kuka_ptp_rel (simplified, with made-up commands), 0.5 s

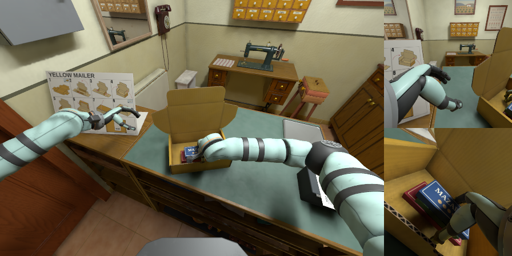R joints 66 38 -74 108 59 -93 109, 476 -42 20, 0 -1 -100, 99 13 0, 81, tips 12 -9 104, 18 86 105, 3 88 105. L joints 34 70 -28 106 97 -36 48, 534 227 167, 9 -73 -67, -99 2 -15, 52, tips 12 -7 105, 18 -71 105, 4 -72 105. Torso joints 274. Base. Head 0 40. Camera 127 1 543, 70 0 -71, 0 -100 0

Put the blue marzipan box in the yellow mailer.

R: PTP_REL {A1 -1.45, A2 -0.97, A3 -0.79, A4 -2.32, A5 -2.65, A6 2.44, A7 -1.22}
R: SET_index({index_x -0.1, index_y 1.2, index_z 0.0})
L: PTP_REL {A1 2.28, A2 -11.22, A3 -4.22, A4 -7.21, A5 -15.96, A6 4.04, A7 20.96}
L: GRIP(52.8)
